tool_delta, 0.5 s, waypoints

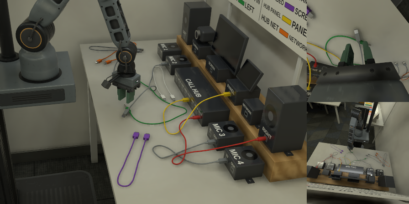R -72 808 1372, -1 100 1, -84 -1 54, 28. Base. Camera 889, 2 51 86, 100 -4 0

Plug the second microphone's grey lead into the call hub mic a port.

R506498520500501500497 B500500500
